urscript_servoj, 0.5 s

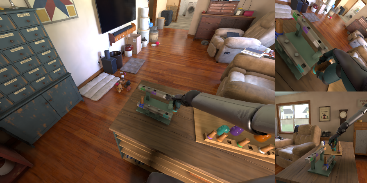R joints 33 24 58 113 -53 24 43, 517 141 176, -1 0 -100, 96 29 -1, 18, tips 16 33 123, 23 65 125, 6 66 125, -10 43 56, -22 42 51. Torso joints 624. Base. Camera 17 188 735, 66 30 -69, 41 -91 0
servoj([0.5798, 0.4176, 1.0043, 1.9726, -0.9318, 0.4154, 0.7476])
rq_move(208)
set_thumb([0.016, 0.033, 0.123])
set_index([0.023, 0.065, 0.125])
set_middle([0.006, 0.066, 0.125])
set_ring([-0.010, 0.043, 0.056])
set_little([-0.022, 0.042, 0.051])
set_torso([0.624])
set_base([0.000, 0.000, 0.0000])

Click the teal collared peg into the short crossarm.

servoj([0.2858, 0.4477, 0.8007, 1.9505, -1.1060, 0.4101, 1.0304])
rq_move(249)
set_thumb([0.019, 0.061, 0.111])
set_index([0.021, 0.049, 0.120])
set_middle([0.006, 0.049, 0.118])
set_little([-0.021, 0.041, 0.052])
set_base([0.000, 0.000, 0.0002])
